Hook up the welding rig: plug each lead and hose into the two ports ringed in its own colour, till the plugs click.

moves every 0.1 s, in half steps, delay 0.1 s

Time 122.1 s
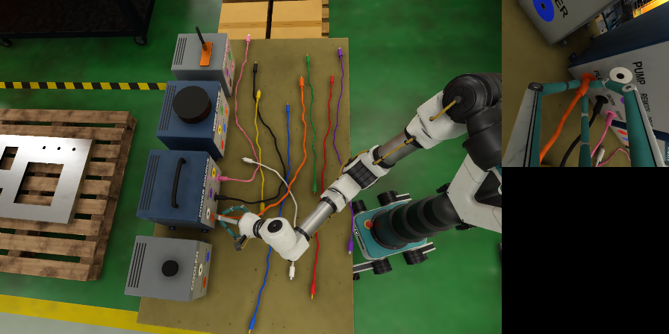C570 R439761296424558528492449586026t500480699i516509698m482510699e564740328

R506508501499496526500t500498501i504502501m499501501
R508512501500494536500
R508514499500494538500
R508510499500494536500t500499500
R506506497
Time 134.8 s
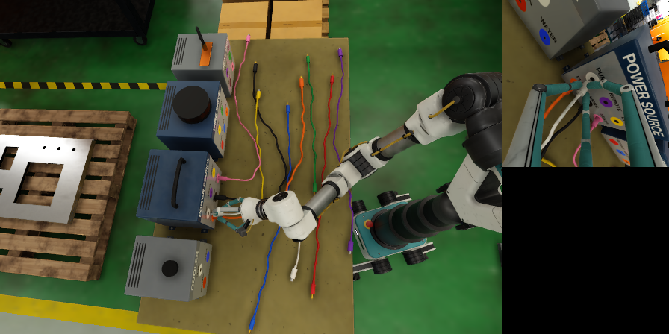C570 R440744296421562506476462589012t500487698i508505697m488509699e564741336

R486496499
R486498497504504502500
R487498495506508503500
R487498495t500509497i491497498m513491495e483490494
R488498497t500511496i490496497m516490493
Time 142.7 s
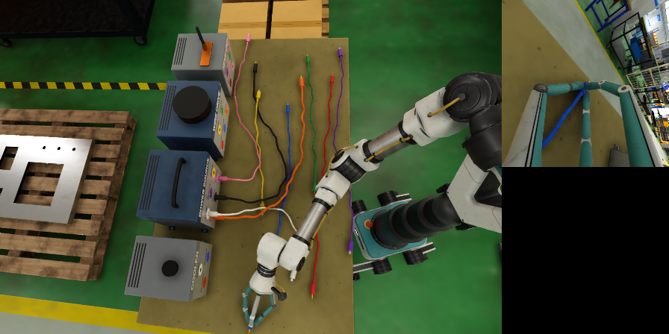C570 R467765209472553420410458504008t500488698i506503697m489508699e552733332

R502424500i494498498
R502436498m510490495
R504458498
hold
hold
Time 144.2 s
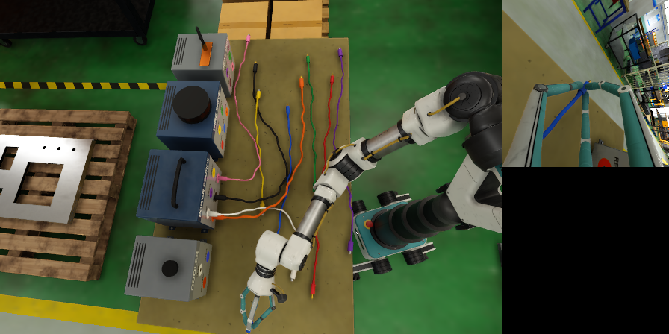C570 R466756209470553421410458505009t500488698i505503697m488507699e550732333

R494498537500532500500
R491498547500540500500
R487496554500544500500
R485500556500546500500
R485498556500548500500t499508497i497497499m512490494
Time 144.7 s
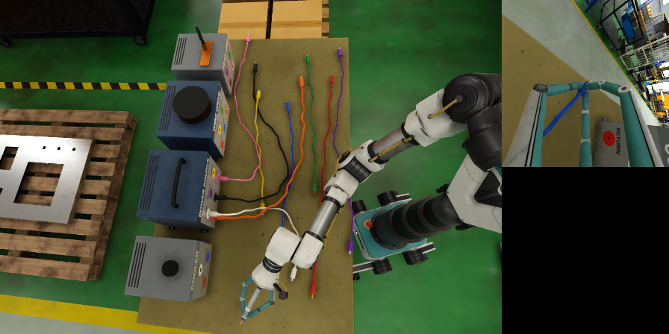C570 R462756220449553432415458531009t500488698i506503697m488507699e562739331

R485500556500550500500t499509497i496497499m513489494
R485498556502550502500t499508497i497497499m512490494
R483498556502550502500t499509497
R483498556502548502500t499509497i497498499
R483500554500548500500t499509497e547504451
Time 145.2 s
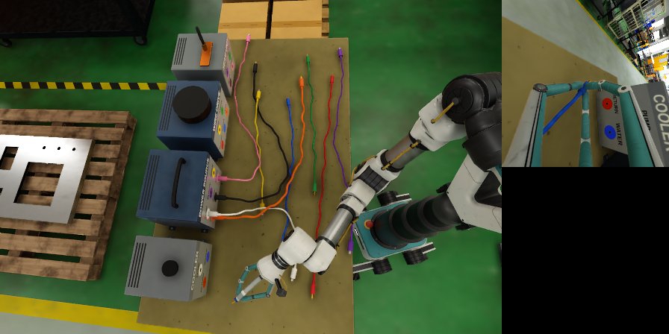C570 R458756232431554451428458555009t500488698i506503697m488507698e575744322

R483500554500548500500t499509497e541500450
R483498554500550500500t499509497e533496448
R483498554502550500500t499509497e525492449
R483498552502548500500t499509497e508490463
R481498552502548502500e492490477
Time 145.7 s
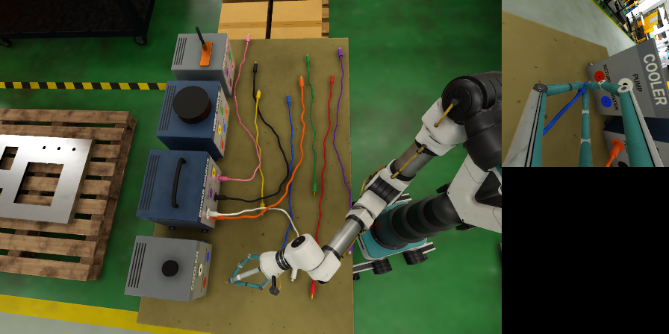C570 R453756247419554480453458578009t500488698i506503697m488507698e582743312

R479502552500548502500e482488482
R479506550500546502500e473486487
R474512545500540500500e463484496
R470518537500534500500e457484496
R461518528500524500500
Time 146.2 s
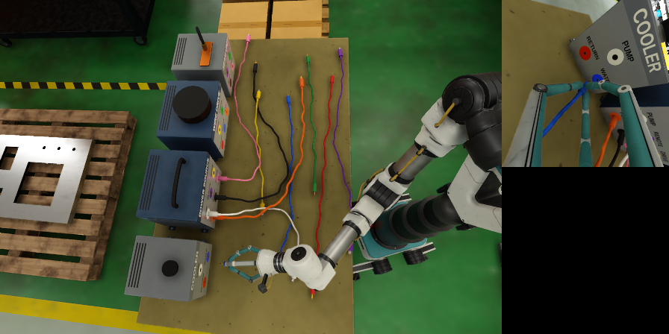C570 R447758257416554502476458587009t500488698i506503697m488507698e576741310

R458516518
R463508510
R472504505
R486502501
hold
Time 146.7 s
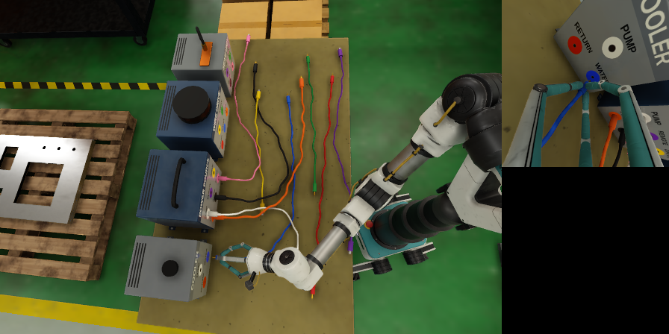C570 R440761260416554507481458589009t500488698i506503697m489507698e571738309

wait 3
Rt499509497i498498499m512489494
R500496498
R494496499
R490496499
R486498499
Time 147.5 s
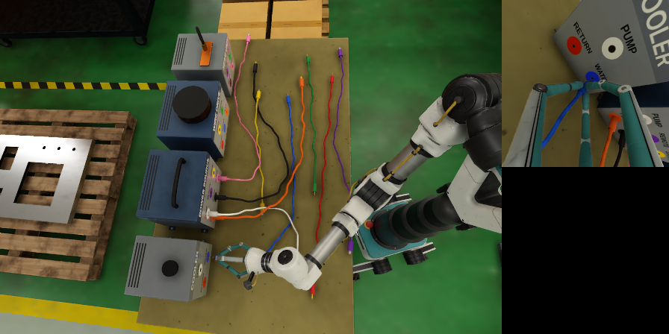C570 R439761260416554507481458589009t500488698i506503697m489507698e570738309

R486498501
R486498501500500502500
R486498501500500504500
R486500501
R486500499
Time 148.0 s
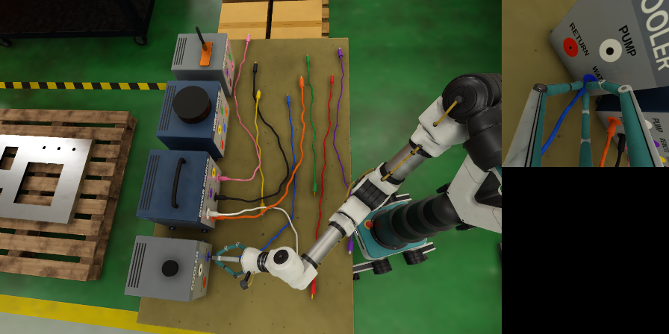C570 R436761260416553507481458589009t500488698i506503697m489507698e568737309

R486498499t499511496i496497499m513487493
R488498501t499512496i494496498m515486492
Rt499514495i492495497m517485491
Rt499514495
Rt499513496m518486492
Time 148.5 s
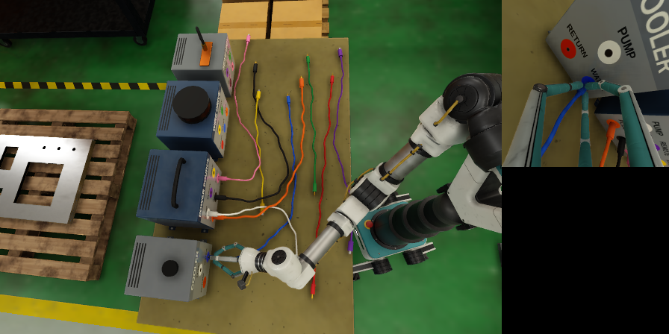C570 R435761260415553507481458589008t500488698i505503697m488506698e567736309

Rt499512496m517487492
hold
Rt499516494i491494496m521485490
R500500500t499517494i489493496m522484489
R504500500t499513495i492494497m517488492
Rt500504499i497498499m506496498
R504500500t500499500i501500500m499500500
